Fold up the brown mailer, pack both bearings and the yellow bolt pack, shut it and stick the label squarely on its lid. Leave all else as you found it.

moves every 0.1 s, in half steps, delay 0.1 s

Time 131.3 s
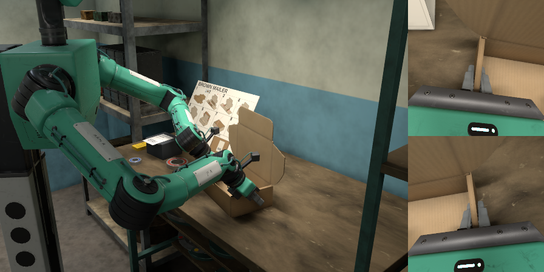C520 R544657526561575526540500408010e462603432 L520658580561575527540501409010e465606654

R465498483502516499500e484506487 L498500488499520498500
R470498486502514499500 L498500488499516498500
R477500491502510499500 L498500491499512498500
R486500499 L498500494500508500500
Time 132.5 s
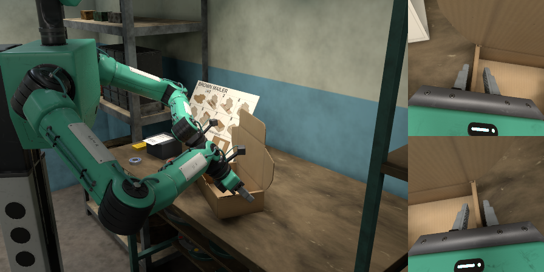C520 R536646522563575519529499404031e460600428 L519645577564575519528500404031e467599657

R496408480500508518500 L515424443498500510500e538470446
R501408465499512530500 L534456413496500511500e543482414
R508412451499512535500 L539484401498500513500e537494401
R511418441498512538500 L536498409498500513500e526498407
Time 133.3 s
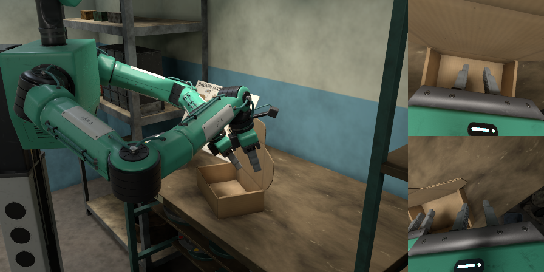C520 R539613503525596511512508401031e467579425 L530635548550585516529500404031e478594629

R501480483498508520500
R499492496 L497498503
R498496501498500501500
hold
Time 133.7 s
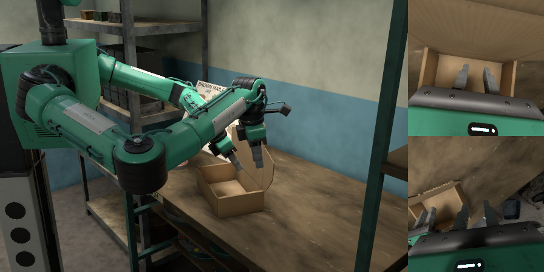C520 R539611500516598510508508401031e469577427 L530636548550585515529500404031e478594629

R497500503
R497500503
L498498501e485540492
Le469578479
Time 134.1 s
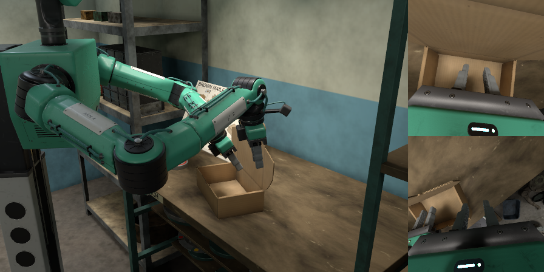C520 R539611500516598509508508401031e469577427 L530635548550585515529500404031e477598628

L497498500e459590470
Le455586462
L498498501e453580456
Le450576450
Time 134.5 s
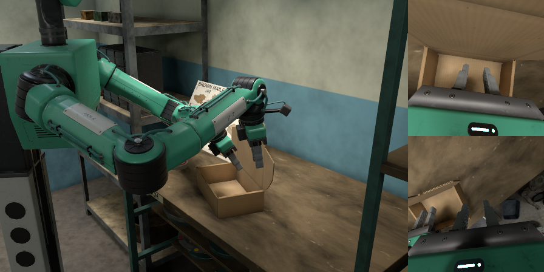C520 R539611500516598509508508401031e469578427 L530636548550586515529500404031e467616621

L500496500500500497500e448568445
Le445562439
Le444554434
L498496501e443548430
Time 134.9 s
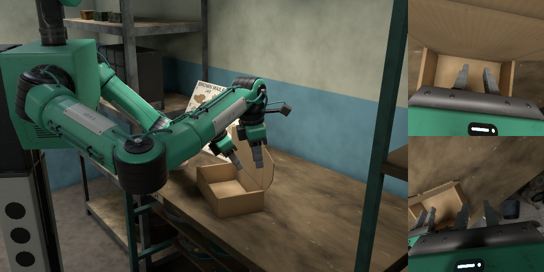C520 R539611500516598509508508401031e469578427 L530636548550585515529500404031e455630608

Le442538426
Le450528432
hold
hold
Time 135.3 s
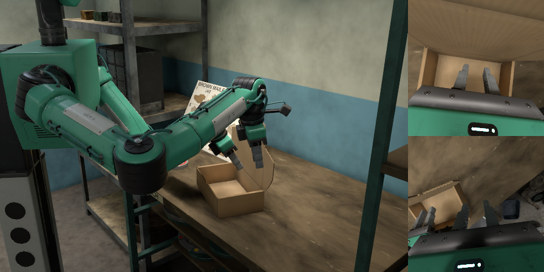C520 R539611500516598509508508401031e469578427 L530636548550585515529500404031e446636596

hold
hold
hold
R497494500 L496494501
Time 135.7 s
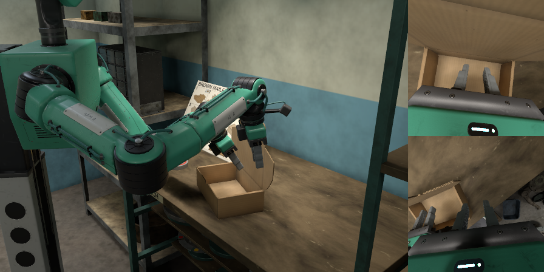C520 R539611500516598509508508401031e469578427 L530636548550585515529500404031e446636596

R497486503e501486502 L497486503e499488496
R497476503e501474502 L498476501e499476496
R497466503e501468502 L498466501e500466497
R497458503e503464503 L496458501e502460499
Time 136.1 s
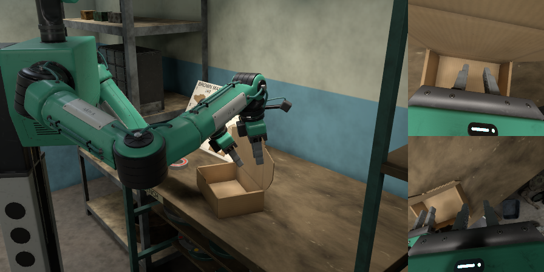C520 R539606500516598509508508401031e469573427 L530631548550585515529500404031e445632595

R498448501e503458503 L496450501e504454499
R498448501e503456503 L498448501e506454498
R497454503e503460503 L498454501e503456497
R497458503e501462502 L497458503e502458499
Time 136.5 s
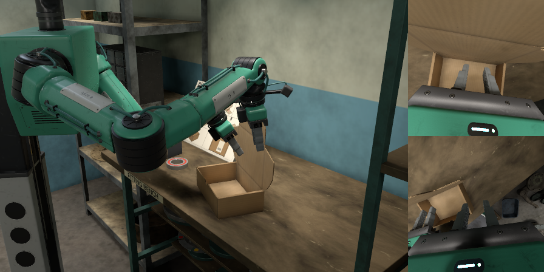C520 R539596500516598509508508401031e470563427 L530620548550585515529500404031e446623595

R497458503e501462502 L497458503e503458500
R498456501e503460503 L497456503e503458500
R498458501e503460503 L498458501e502458499
R497460503e501462502 L498462501e500458500
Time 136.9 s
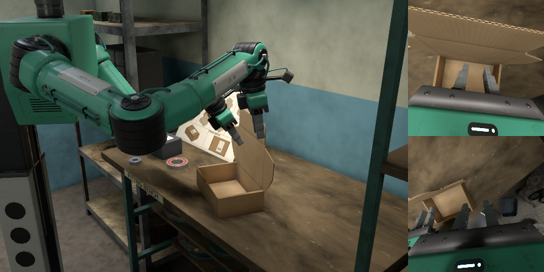C520 R539587500516598509508508401031e470554427 L530612548550585515529500404031e446614595

R497458503e501462502 L497460503e500458500
R497456503e503460503 L497456503e502456499
R497456503e503458503 L497454503e502456499
R497456503e503460503 L498456501e503456500
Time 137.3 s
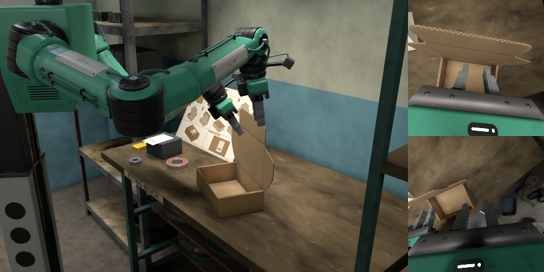C520 R539578500516598509508508401031e470545427 L530603548550585515529500404031e446605595

R497456503e503460503 L498458501e503456500
R497456503e503460503 L497456503e502456499
R497456503e503460503 L497456503e502456499
R497454503e503458503 L497456503e502456499
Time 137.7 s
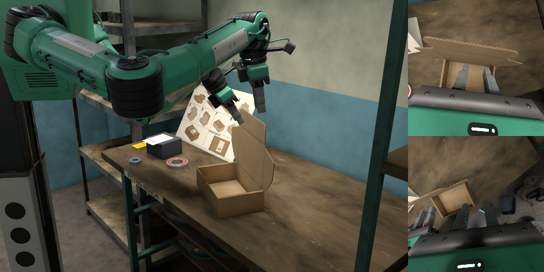C520 R539569500516598509508508401031e470536427 L530593548550585515529500404031e446595595

R497456503e503458503 L497456503e503456500
R498458501e501460502 L497458503e503458500
R498464501e501464502 L498464501e500460500
R497472503e500470503 L498474501e497464500
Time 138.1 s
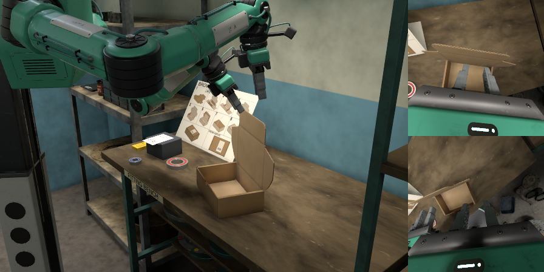C520 R539560500516598510508508401031e469527427 L530585548550585515529500404031e446586595

R497484503e500482503 L497484503e498478501
L497494503
hold
hold
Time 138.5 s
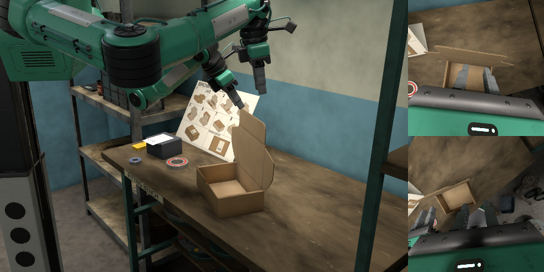C520 R539559500516598509508508401031e469525427 L530583548550585515529500404031e445584596

hold
hold
L484512524498500504500
L470528549496500508500
L459542569496500508500
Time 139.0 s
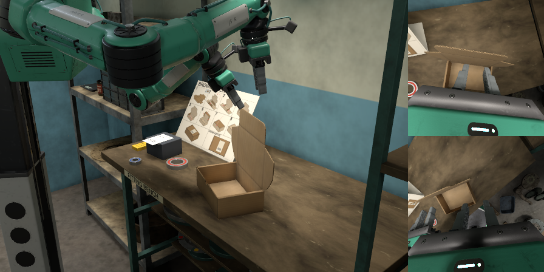C520 R539559500516598510508508401031e469524427 L527586553548587514529500404031e442587599

L452552583496500511500
L447562592496498511500
L444564595498498510500
L441564594498500510500e434536574
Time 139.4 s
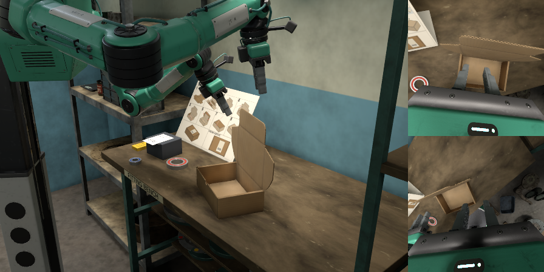C520 R539558501516598509508508401031e469524427 L518598569542590512529500404031e429597613

L440562593496500511540e431528574
L436564591496500511540e425524569
L432562589498500510537e421520567
R496498501 L427562588498498510500e415514567
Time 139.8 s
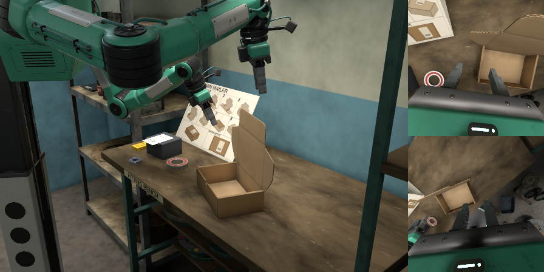C520 R539558500516598509508508401031e469525427 L504612589535593510529499404077e411602629

L425560585498498510500
L422560584498500510500
L421560583496500511500
L416558577496500511500
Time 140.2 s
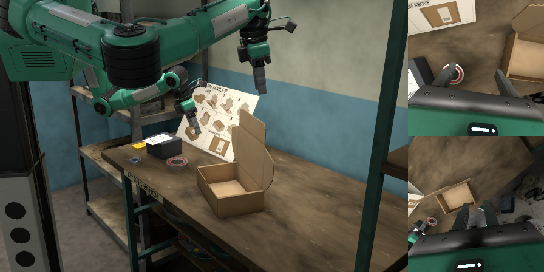C520 R539558500516598509508508401031e469525427 L488625607528596508529500404082e391603643

L408554568498500510500
L395544550498498510500
L384534533496498511500
L376526518496500511500
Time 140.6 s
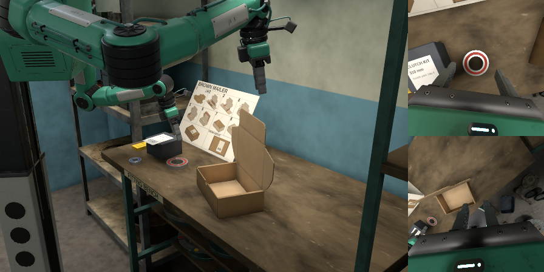C520 R539558501516598509508508401031e469525427 L467636620520598506530499405082e367598653

L373524511498500510500
L375524507498500510500
L379528506498498510500
L402540505498498510500
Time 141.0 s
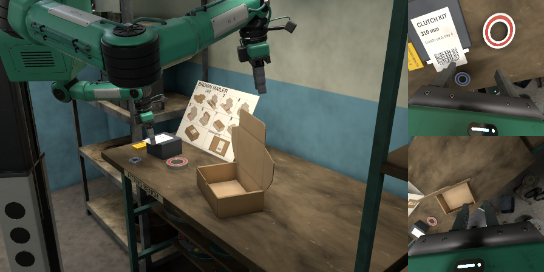C520 R539558501516598509508508401031e469525427 L437643623512599503530499405082e344588657

L430552501496500508500
L464552501
L487544500
L497526500
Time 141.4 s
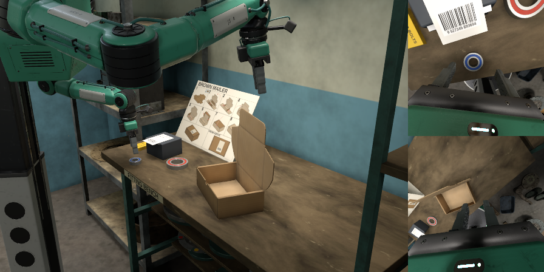C520 R539558501516598509508508401031e469525427 L427653623509600502530499405082e337584657

hold
hold
hold
hold
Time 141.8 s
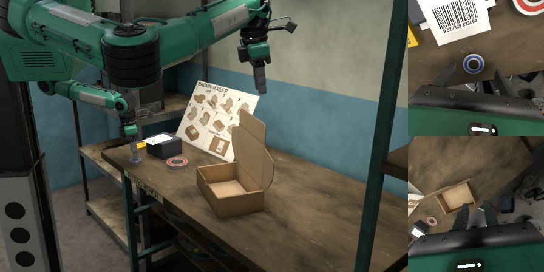C520 R539558501516598509508508401031e469525427 L427655623509600502530499405082e337584657

L497524503
L495548504
L494542502e507506499
L494524502
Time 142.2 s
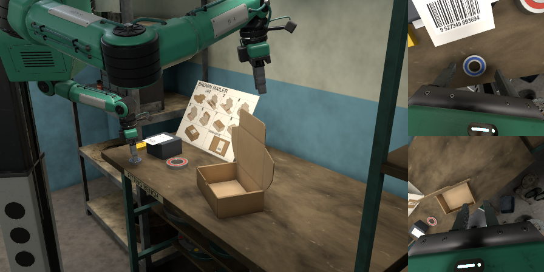C520 R539558501516598509508508401031e469525427 L427661624508600502530499405082e338585656

L496512501
hold
hold
L498498501500500500460
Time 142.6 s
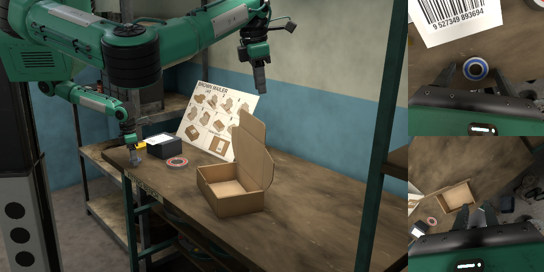C520 R539558501516598509508508401031e469525427 L426664624509600502530499405082e338585656

L498498501500500500460
L498498501500500500460
L497498500500500500460
L497498500500500500490
